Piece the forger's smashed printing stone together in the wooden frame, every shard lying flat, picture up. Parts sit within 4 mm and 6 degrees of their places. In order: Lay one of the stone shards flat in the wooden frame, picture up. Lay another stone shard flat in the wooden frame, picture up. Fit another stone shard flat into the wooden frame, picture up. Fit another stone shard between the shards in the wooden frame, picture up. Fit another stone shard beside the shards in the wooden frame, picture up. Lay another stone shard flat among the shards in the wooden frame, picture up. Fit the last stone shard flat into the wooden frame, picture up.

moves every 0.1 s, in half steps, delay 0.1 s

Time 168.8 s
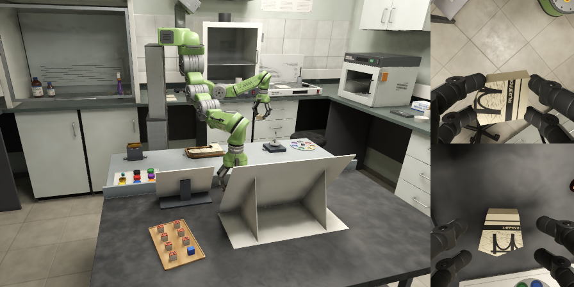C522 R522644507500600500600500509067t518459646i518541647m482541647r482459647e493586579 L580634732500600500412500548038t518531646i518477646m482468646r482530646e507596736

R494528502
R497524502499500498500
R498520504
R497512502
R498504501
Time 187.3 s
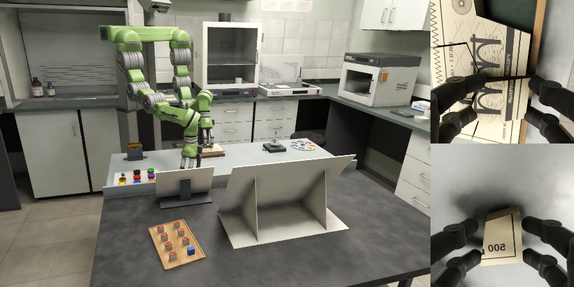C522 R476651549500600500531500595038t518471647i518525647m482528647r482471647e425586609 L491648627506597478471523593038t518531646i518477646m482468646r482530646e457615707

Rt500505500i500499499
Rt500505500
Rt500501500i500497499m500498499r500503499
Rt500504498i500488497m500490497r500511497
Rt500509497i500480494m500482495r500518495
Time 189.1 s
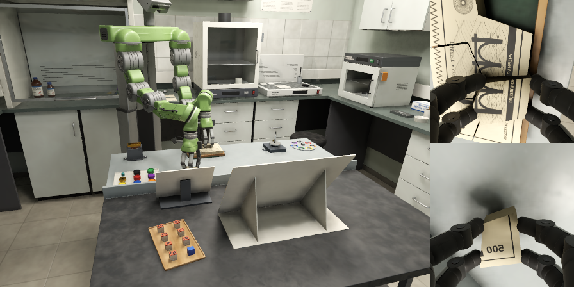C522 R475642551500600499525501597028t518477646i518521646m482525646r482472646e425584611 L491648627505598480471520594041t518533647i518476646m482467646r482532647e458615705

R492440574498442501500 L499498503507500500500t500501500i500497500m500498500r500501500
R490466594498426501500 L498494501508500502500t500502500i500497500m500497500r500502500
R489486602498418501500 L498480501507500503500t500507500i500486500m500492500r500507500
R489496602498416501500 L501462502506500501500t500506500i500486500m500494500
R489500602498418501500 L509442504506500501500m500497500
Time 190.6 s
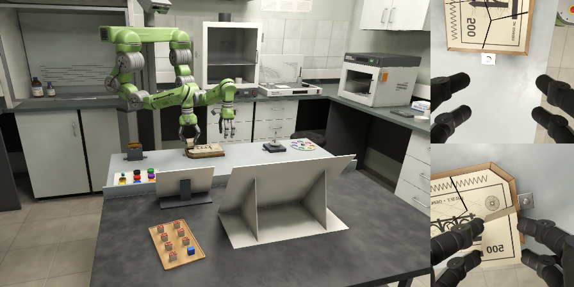C522 R468640620507600500401507487028t518477646i518521646m482525646r482472646e395594651 L518633633500600499471501596063t518540647i518460647m482460646r482540646e475598692

L498498501502500499500
hold
hold
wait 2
R498500501
hold
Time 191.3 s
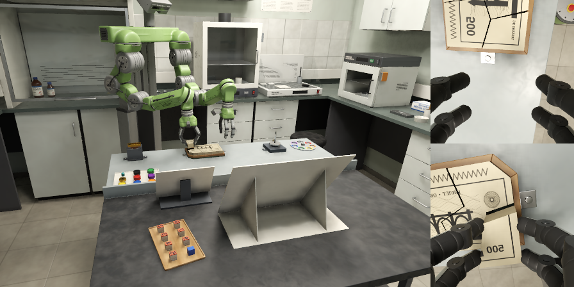C522 R468642620507600501401507486028t518477646i518521646m482525646r482472646e395594651 L518633633500600500471500596063t518540647i518460647m482460646r482540646e475597691

R498500501
hold
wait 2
R498500501
R498504504500498500500
R498508504e502512499
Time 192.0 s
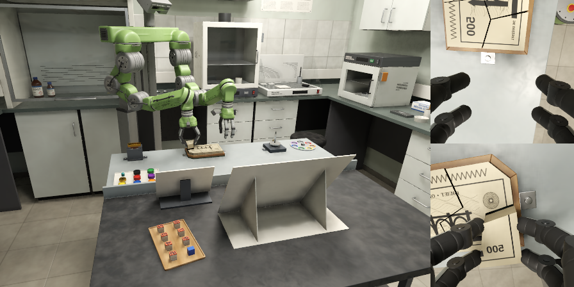C522 R468643620507600501401507485028t518477646i518521646m482525646r482472646e395595651 L518633633500600500471500596063t518540647i518460647m482460646r482540646e475597691

R499510503e502518499 Le502500499
R499510503e503514498 Le502498499
R501508502
R500508500
R502508499
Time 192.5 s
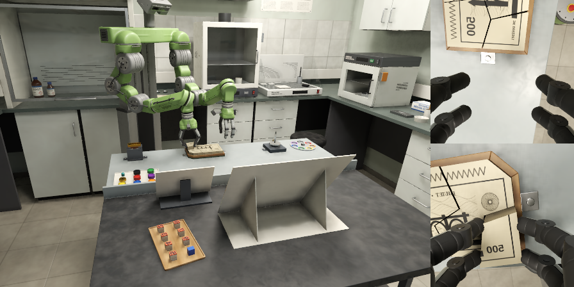C522 R468646620507600501401507485028t518477646i518521646m482525646r482472646e395598651 L518633633500600500471500596063t518540647i518460647m482460646r482540646e475597692

R500508500500500496500
R496504500501500490500
R494502502501500487500
R494502502500500486500
R494502502502500485500
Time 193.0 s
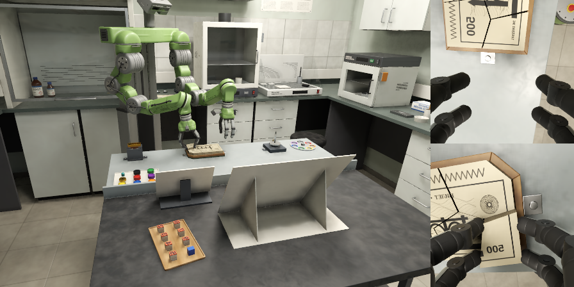C522 R468647620515599502402515485028t518477646i518521646m482525646r482472646e391601653 L518633633500600500471500596063t518540647i518460647m482460646r482540646e475597692

R496502500503500486500
R496502500502500489500
hold
hold
hold
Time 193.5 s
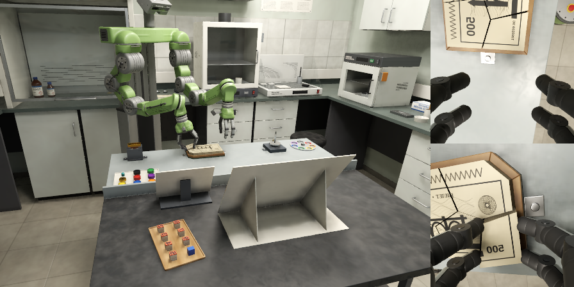C522 R467648620523597503404523485028t518477646i518521646m482525646r482472646e387602655 L518633633500600500471500596063t518540647i518460647m482460646r482540646e475597691

R499498503498500504500t500507498i500490497m500490498r500511498
R499496503498500508500t500499500i500499500m500499500r500501500
R501496502499500510500i500501500m500501500r500499500
R501498502499500510500t500499500i500501500m500501500r500499500
R499498503498500511500t500498500i500502500m500502500r500498500
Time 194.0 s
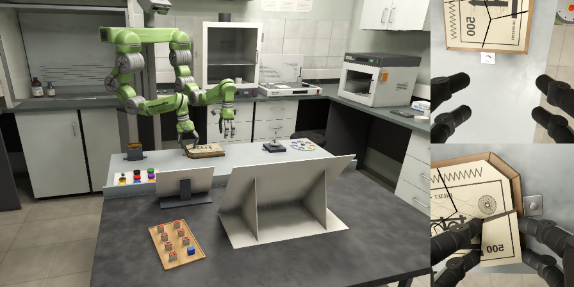C522 R468648620516599502402517485032t518475646i518523647m482527647r482470647e390601653 L518633633500600500471500596063t518540647i518460647m482460646r482540646e475597691

R499494503498500511500t500497500i500502500m500502500r500498500
R499478503499500510500t500491500i500512500m500508500r500491500
R500456500499500510500t500487500i500517500m500513500r500487500
R499432498499500510500t500483500i500520500m500517500r500483500e532478487 Le502498499
R501420494499500510500t500482500i500519500m500519500r500482500e537474484
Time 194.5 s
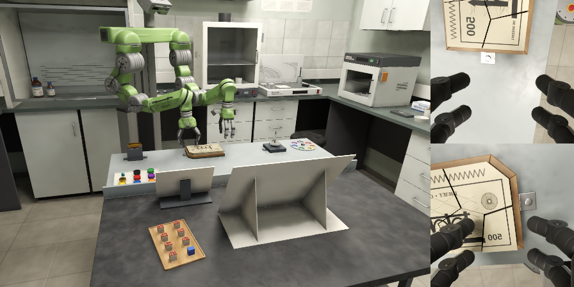C522 R467639619507600501401507485062t518461647i518538647m482539647r482457647e396596651 L518633633500600500471500596063t518540647i518460647m482460646r482540646e475597692

R503440482499500510500t500482500i500519500m500519500r500482500e539474480
R503470472499500510500t500487500i500514499e535480480
R502490480500500507500t500493500r500495499e523492488
R501496494499500503500r500501499e508498495
Ri500501500
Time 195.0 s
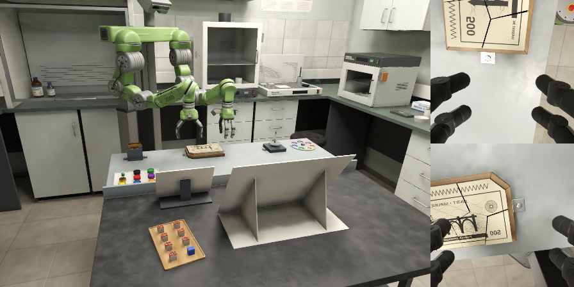C522 R468631615500600501401500485100t518442647i518558646m482558647r482441647e402592647 L518633633500600500471500596063t518540647i518460647m482460646r482540646e475597692

Rr500501500
L498498504
hold
hold
hold
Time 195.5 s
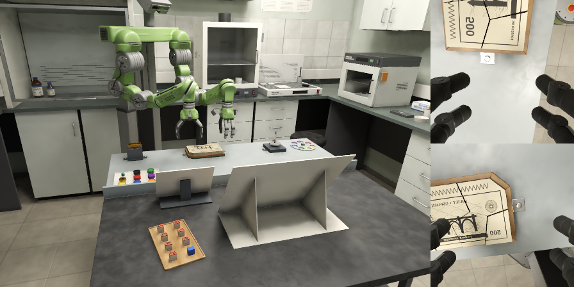C522 R468630615500600500401500485100t518442647i518558647m482558647r482442646e402592647 L518633633500600500471500596063t518540647i518460647m482460646r482540646e475597692

hold
hold
hold
hold
hold
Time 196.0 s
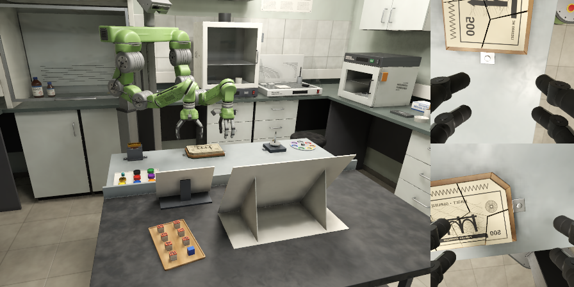C522 R468630615500600500401500485100t518442647i518558647m482558647r482442646e402592647 L518633633500600500471500596063t518540647i518460647m482460646r482540646e475597692

done
